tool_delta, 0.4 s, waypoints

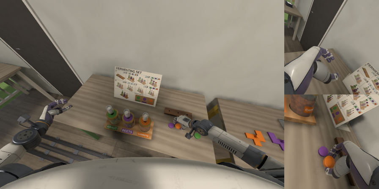R 279 731 264, -1 100 1, -56 -2 83, 36, tips 15 18 124, 24 69 125, 6 69 125, -10 41 58, -21 40 53. L -461 494 312, 56 34 75, 80 0 -60, 45, tips 15 -17 125, 23 -77 125, 6 -76 125, -10 -40 66, -22 -39 60. Base. Head 0 52. Camera 769, 0 79 62, 100 0 0

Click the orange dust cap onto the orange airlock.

R555539421500500478485t501513498i499494499m500495498r500501499l500501498 L500500499t500500500i500500500m500500500r500500501l500500500 B500500500
